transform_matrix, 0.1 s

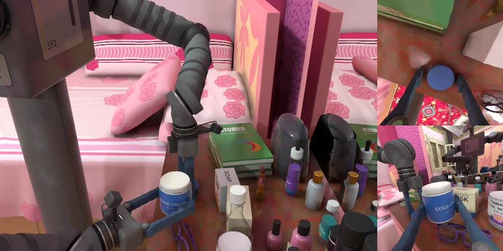R 410 -147 100, 64 77 0, 77 -64 0, 68. L 393 16 17, 0 0 -100, 43 -90 0, 94. Camera 566 -723 598, -19 87 -46, 98 21 -1
right matrix: -0.003 0.765 0.644 0.410 -0.001 -0.644 0.765 -0.147 1.000 0.002 0.002 0.100; gripper: 0.068
left matrix: 0.905 0.426 -0.001 0.393 0.426 -0.905 0.003 0.016 0.001 -0.003 -1.000 0.017; gripper: 0.094

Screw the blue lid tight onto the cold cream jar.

right matrix: -0.004 0.764 0.645 0.410 0.000 -0.645 0.764 -0.147 1.000 0.003 0.002 0.100; gripper: 0.058
left matrix: 0.905 0.426 -0.001 0.393 0.426 -0.905 0.002 0.015 0.000 -0.002 -1.000 0.017; gripper: 0.054
